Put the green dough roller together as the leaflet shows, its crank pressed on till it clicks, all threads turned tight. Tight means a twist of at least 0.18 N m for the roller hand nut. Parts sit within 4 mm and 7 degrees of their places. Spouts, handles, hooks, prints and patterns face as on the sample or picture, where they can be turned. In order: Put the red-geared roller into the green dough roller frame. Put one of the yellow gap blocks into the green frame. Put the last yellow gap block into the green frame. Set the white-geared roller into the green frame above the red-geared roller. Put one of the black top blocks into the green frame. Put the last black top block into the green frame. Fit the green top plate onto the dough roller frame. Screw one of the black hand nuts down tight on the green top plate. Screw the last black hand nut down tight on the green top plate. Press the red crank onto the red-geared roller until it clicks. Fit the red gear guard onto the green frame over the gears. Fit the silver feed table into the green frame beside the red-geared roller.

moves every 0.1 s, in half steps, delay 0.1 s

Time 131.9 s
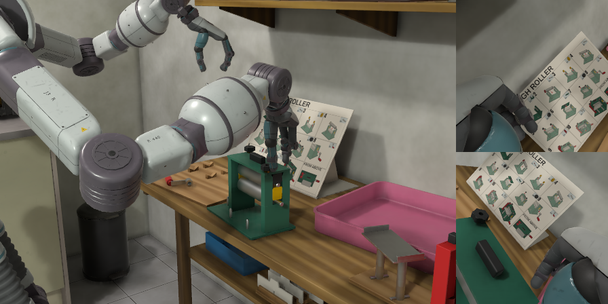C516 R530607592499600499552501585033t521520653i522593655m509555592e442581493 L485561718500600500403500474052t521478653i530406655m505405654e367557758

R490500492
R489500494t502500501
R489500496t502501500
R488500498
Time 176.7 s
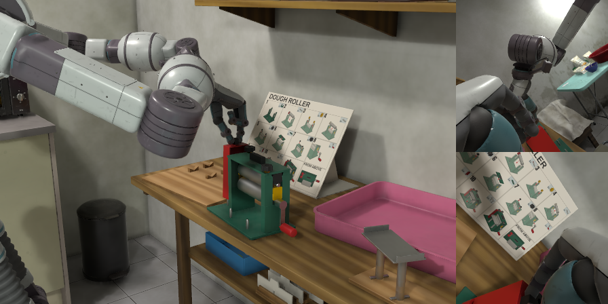C516 R502602637521593469586497550001t521543653i525572655m509556579e467565526 L470585694513585449479553582040t522472653i530412655m506412654e352550766

hold
hold
hold
R500496500
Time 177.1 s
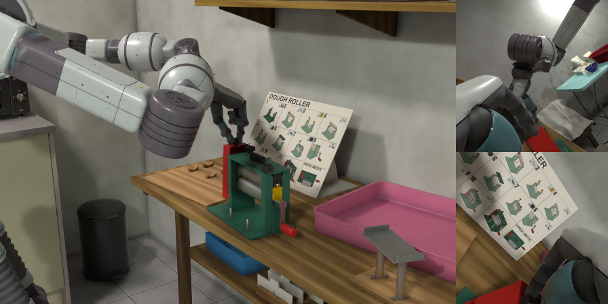C516 R502602637521593469586497550001t521543652i525572655m509556579e467565526 L470585694513585449479553582040t522472653i530412655m506412654e352550766

R500492500
R500492500
hold
R500498500
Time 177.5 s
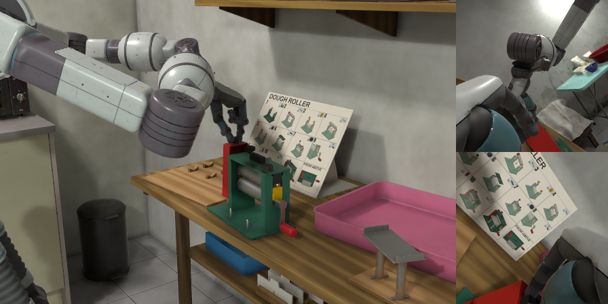C516 R502601637521593469586497550001t521543652i525572655m509556579e467565526 L470585694513585449479553582040t522472653i530412655m506412654e352550766

hold
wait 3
R500500500500502500500t506532487
R500500500500504500500
R500500500501504498500
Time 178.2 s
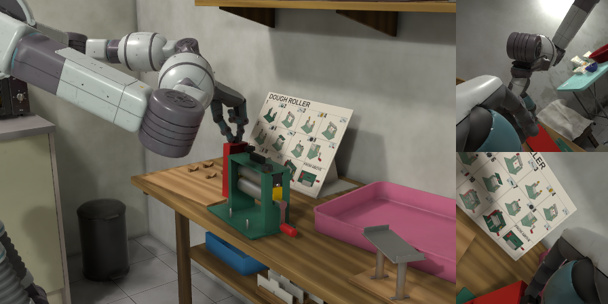C516 R502601637520593469587497549001t521543653i525572655m509556579e468565526 L470585694513585449479553582040t522472653i530412655m506412654e352550766

R500500500501504498500
R500500500501504498500
hold
R500500500501504498500
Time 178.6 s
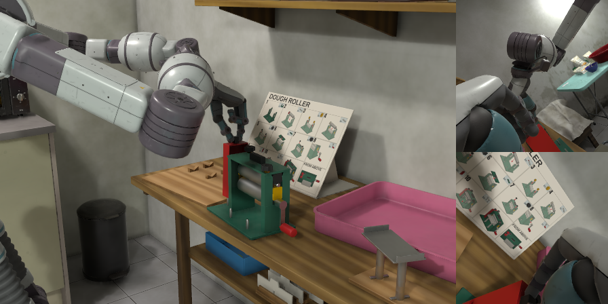C516 R502601637521593469588496547001t522543653i525572655m509556579e467566527 L470585694513585449479553582040t522472653i530412655m506412654e352550766

hold
R499502502501504498500
R499500502499504497500
R500500500498504499500
